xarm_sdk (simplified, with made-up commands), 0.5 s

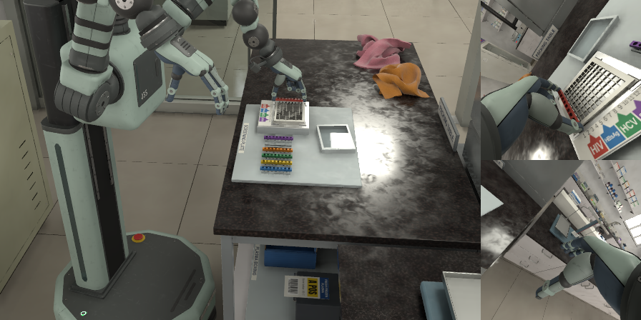R 426 -395 348, 0 0 -100, 100 0 0, 81, tips 13 -10 103, 18 89 104, 3 90 105, -11 90 102. L 445 226 62, -1 1 -100, -97 -24 0, 50, tips 13 3 104, 13 -83 105, 5 -36 58, -8 -34 52. Base. Camera 781 -1226 797, -27 80 -54, 95 31 -1
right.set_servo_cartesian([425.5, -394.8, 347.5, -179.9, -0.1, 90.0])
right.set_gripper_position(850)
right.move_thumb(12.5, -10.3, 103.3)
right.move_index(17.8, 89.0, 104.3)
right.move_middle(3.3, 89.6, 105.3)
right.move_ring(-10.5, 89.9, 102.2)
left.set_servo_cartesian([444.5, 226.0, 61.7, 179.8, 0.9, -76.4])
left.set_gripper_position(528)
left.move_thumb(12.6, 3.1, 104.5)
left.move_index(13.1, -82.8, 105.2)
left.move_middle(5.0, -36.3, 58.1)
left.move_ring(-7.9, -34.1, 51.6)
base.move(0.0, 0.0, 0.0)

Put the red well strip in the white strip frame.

right.set_servo_cartesian([425.5, -394.5, 347.5, -180.0, 0.0, 90.0])
left.set_servo_cartesian([443.8, 226.1, 52.8, 179.8, 0.9, -76.4])
left.set_gripper_position(370)
left.move_thumb(12.7, -1.8, 105.2)
left.move_index(13.1, -77.5, 106.2)
left.move_middle(5.0, -36.3, 58.9)
left.move_ring(-7.9, -34.1, 51.5)
base.move(-0.1, 0.0, 0.0)
